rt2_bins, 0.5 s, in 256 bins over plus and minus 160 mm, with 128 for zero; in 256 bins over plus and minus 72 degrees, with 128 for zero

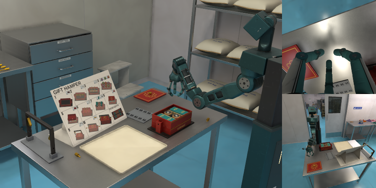R 597 52 64, 0 0 -100, -84 55 0, 31, tips 0 -24 153, 20 12 152, -21 12 152. Base. Camera -981 1376 936, 76 -51 -40, -54 -84 4

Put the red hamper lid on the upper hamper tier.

0 128 128 117 128 128 128 201 128 128 128 128 128 128 128 128 128 128 128 128
